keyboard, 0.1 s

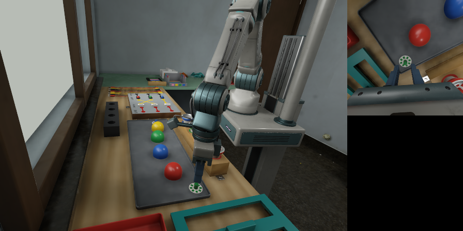R 99 347 417, 0 100 1, 16 -1 99, 29. Camera 408, 3 39 92, 100 -8 0

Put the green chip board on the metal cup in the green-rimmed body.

> f11 w1
